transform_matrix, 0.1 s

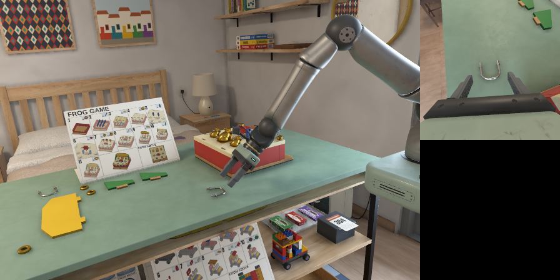R 377 563 47, 16 69 -71, 97 -23 0, 80. Base. Camera -516 1057 502, 86 -42 -29, -46 -89 -7
matrix: 0.165 0.973 0.163 0.377 0.688 -0.232 0.688 0.563 0.707 -0.002 -0.708 0.047; gripper: 0.080
base: 0.000 0.000 0.000

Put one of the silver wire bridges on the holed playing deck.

matrix: 0.165 0.973 0.162 0.377 0.689 -0.231 0.687 0.566 0.706 -0.001 -0.708 0.045
